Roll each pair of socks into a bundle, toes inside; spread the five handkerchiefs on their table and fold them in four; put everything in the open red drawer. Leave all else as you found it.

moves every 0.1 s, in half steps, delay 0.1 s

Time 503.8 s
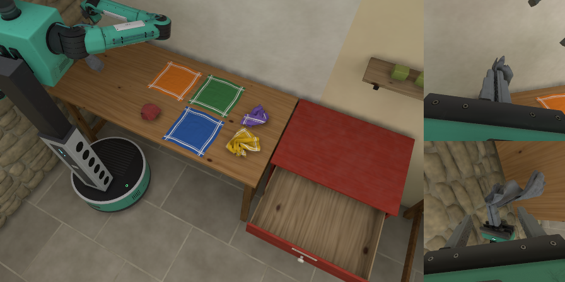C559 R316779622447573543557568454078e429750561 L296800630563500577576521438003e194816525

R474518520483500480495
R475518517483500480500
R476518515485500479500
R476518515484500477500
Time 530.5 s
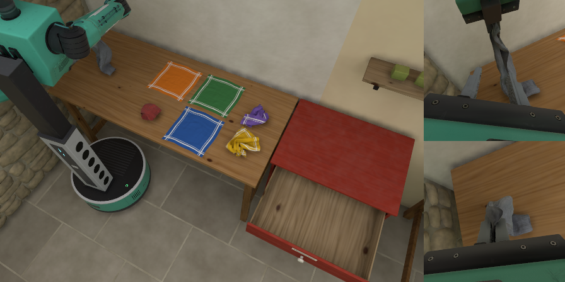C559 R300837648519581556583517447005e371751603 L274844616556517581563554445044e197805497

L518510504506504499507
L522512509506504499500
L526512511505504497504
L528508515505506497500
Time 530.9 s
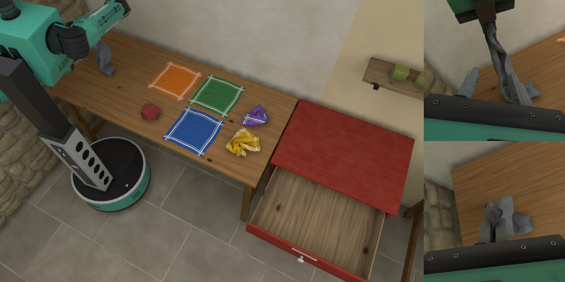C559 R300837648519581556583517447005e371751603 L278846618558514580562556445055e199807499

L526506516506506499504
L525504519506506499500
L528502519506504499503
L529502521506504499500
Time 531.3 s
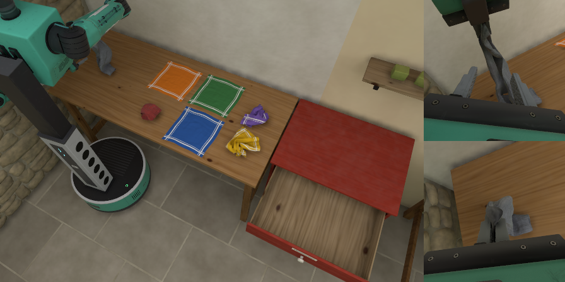C559 R300837648519581556583517447005e371751603 L284848622562509578561557445062e201811505

L530500523505504497500
L530498527504504498500
L532498531
L532496535
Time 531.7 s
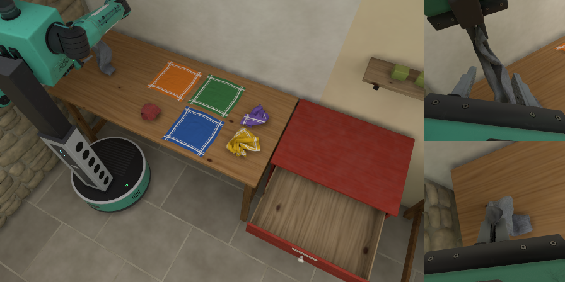C559 R301837648519581556583517447005e371751603 L290848629564506577560558445062e205816512

L532496535
L520496521
L507498505
hold
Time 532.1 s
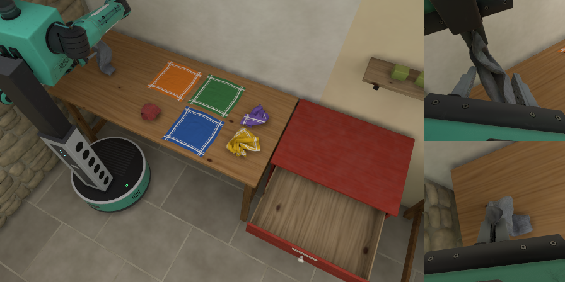C559 R301837648519581556583517447005e371751603 L295848635564506577560558445062e209819520

L500498496
hold
hold
L500500504500500500503
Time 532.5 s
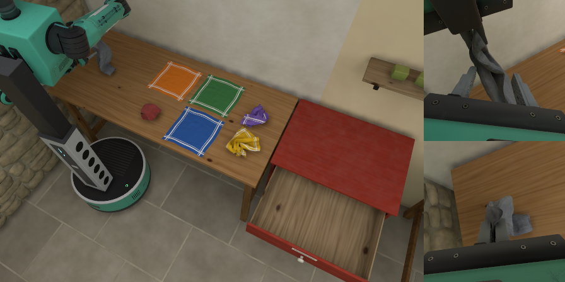C559 R300837648519581556583517447005e371751603 L295848635564506577560558445062e209819520

L499502512
L502504517
L506502517500500500497
L513500516
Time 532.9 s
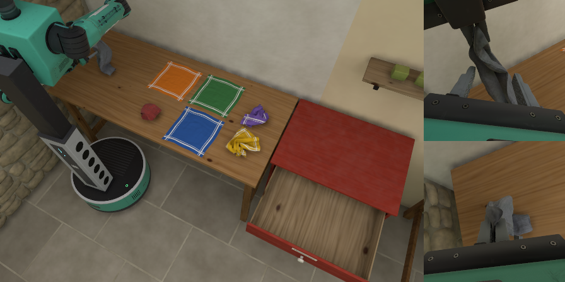C559 R300837648519581556583517447005e371751603 L296849638564506577560558445065e209820522

L515500517
L518500518
L520498521
L524498521
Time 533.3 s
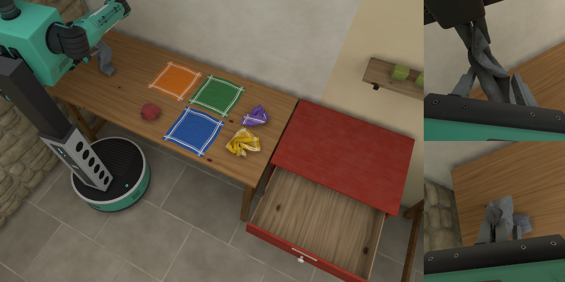C559 R301837648519581556583517447005e371751603 L298849642564506577560558445062e211822527

L526498520
L517498511
hold
hold
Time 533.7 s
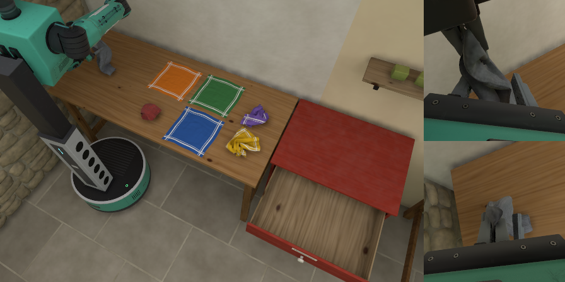C559 R301837648519581556583517447005e371751603 L303849647564506577560558445062e215823531

hold
hold
hold
hold
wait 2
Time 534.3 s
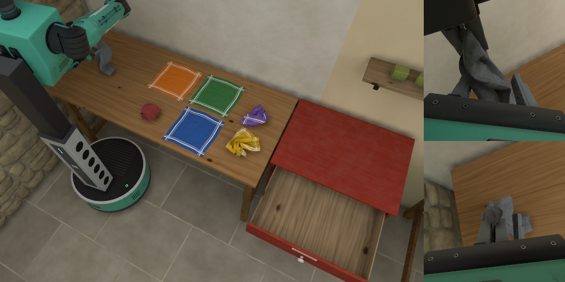C559 R301837648519581556583517447005e371751603 L303849646564506577560558445062e215823531

L501498497500500500488
hold
hold
hold
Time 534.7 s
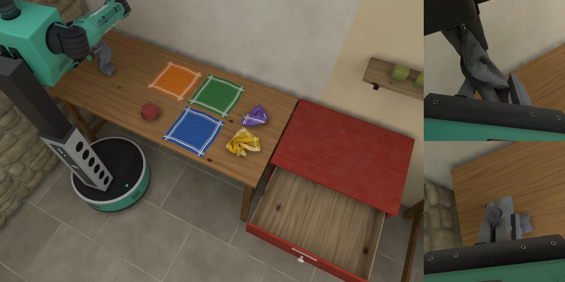C559 R301837648519581556583517447005e371751603 L303849646564506577560558445050e215823531

L499498498500500500490
hold
hold
hold
L501498497500500500490
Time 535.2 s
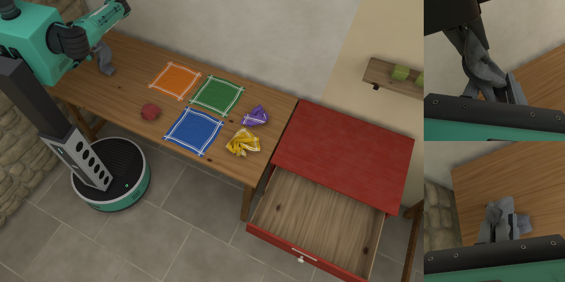C559 R301837648519581556583517447005e371751603 L303849647564506577560558445040e214823531

hold
R499498498
L501498497
L501498497500500500490
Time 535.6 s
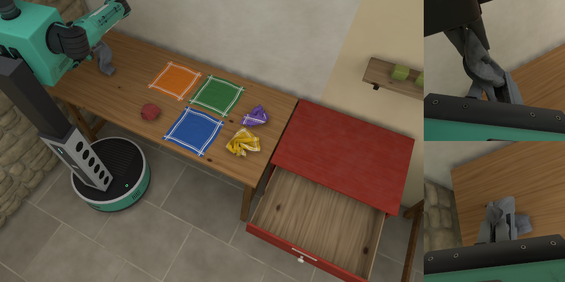C559 R301837648519581556583517447005e371751603 L303849647564506577560558445030e214823531

hold
hold
hold
L501498497501500502490
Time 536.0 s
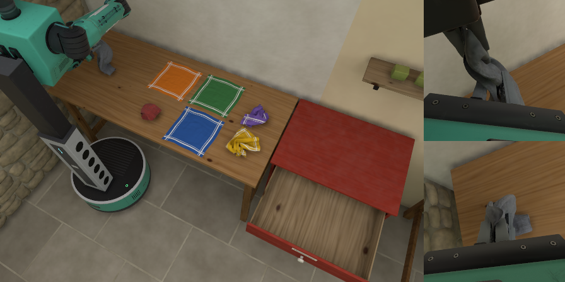C559 R300837648519581556583517447005e371751603 L303849647564506577560558445020e214823531

hold
L501498497
hold
L501496497502500499495
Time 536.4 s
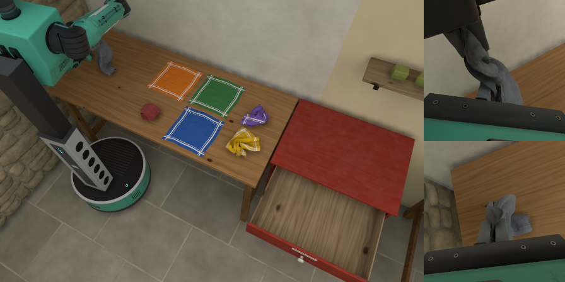C559 R300837648519581556583517447005e371751603 L303849647564507577560558445010e214823531

L501496497502500499495
R499496498503500501500 L501500497
L501500497
R499498498
